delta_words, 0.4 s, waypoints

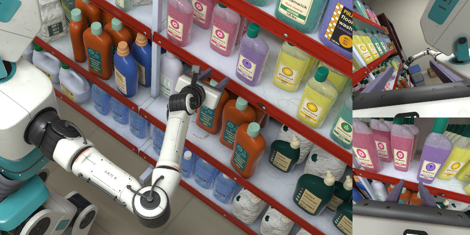R 190 1355 1073, 45 47 76, 86 0 -51, 50. L -344 1090 1188, 75 7 -66, -65 20 -73, 128. Camera 2397, 4 83 56, 100 -5 0

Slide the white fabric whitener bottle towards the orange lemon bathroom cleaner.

R left 87 down 122 away 68 tipaway 9 ccw 23 tipright 1 close 3 L right 0
